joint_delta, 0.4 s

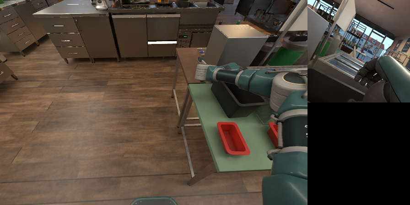R joints 94 39 -119 70 -151 98 -54, 675 -453 231, 24 -63 -74, 4 -76 65, 36, tips 15 21 124, 21 72 125, 4 72 125, -12 73 122, -28 75 109. Torso joints 704. Base. Head -2 49. Camera 133 -7 643, 66 -2 -75, -3 -100 0

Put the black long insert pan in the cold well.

R447472498458497483537501t500500500i500501500m499500500r500500500l500500500 B500500500
